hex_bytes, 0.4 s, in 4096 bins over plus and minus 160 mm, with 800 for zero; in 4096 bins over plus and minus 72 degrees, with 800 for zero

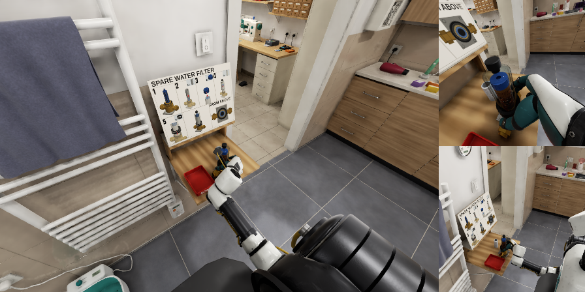R 31 616 525, -43 70 57, 80 0 60, 69, tips 15 5 124, 24 89 126, 7 89 126, -10 40 66, -22 39 60. Base. Head -35 43. Camera 684, 1 69 72, 100 -1 0

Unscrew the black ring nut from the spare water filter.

8097D68114B97FBB5865C8028518008007A98007FF79C801800800800800800800800800800800800
